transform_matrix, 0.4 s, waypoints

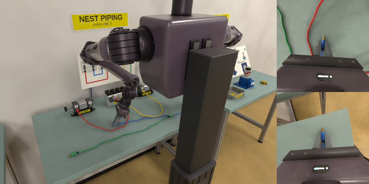R 258 -470 15, -6 -40 -91, -99 16 0, 12. L 383 127 15, 13 39 -91, 95 -32 0, 12. Base. Camera -472 514 702, 75 -48 -46, -54 -84 1
right matrix: -0.142 -0.988 -0.064 0.258 -0.903 0.156 -0.399 -0.470 0.405 0.001 -0.915 0.015; gripper: 0.012
left matrix: 0.291 0.948 0.132 0.383 0.863 -0.320 0.392 0.127 0.413 -0.001 -0.911 0.015; gripper: 0.012
base: 0.000 0.000 0.000

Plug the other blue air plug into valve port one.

right matrix: 0.230 -0.960 0.159 0.292 -0.901 -0.272 -0.337 -0.346 0.367 -0.066 -0.928 0.103; gripper: 0.000
left matrix: 0.526 0.808 0.266 0.418 0.761 -0.586 0.277 0.148 0.380 0.057 -0.923 0.083; gripper: 0.000
